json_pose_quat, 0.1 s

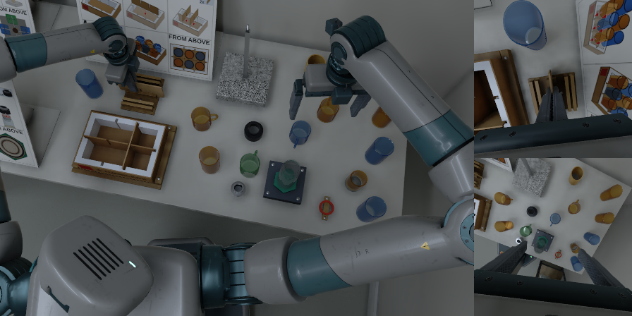R 415 -438 330, 0 0 -100, 0 -100 0, 128. L 662 61 44, 0 0 -100, 97 -26 0, 3. Base. Camera 35 -215 1150, 32 -3 -95, -5 -100 1
{"right": {"position": [0.415, -0.438, 0.330], "rotation": [0.001, -1.000, 0.000, 0.001], "gripper": 0.128}, "left": {"position": [0.662, 0.061, 0.044], "rotation": [0.002, 0.792, 0.610, -0.001], "gripper": 0.003}, "base": [0.000, 0.000, 0.000]}

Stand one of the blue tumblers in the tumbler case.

{"right": {"position": [0.408, -0.444, 0.324], "rotation": [0.002, -1.000, -0.009, 0.002], "gripper": 0.088}, "left": {"position": [0.662, 0.061, 0.055], "gripper": 0.000}}
